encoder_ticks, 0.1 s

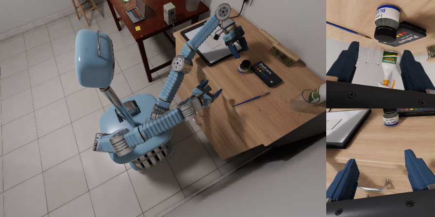R joints -54 52 40 60 8 32 139, 174 478 76, -31 90 -31, 95 33 0, 72. L joints -41 -37 -49 29 -38 105 -44, 83 714 110, 74 19 -65, -27 96 -3, 65. Torso joints 236. Camera 458 109 745, -41 13 -90, 46 88 -8
1438,2645,2498,2728,2135,2418,3625,72,1577,1631,1495,2382,1618,3248,1546,65,236

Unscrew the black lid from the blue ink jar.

1429,2665,2501,2697,2134,2429,3613,72,1585,1626,1499,2389,1615,3241,1527,65,236
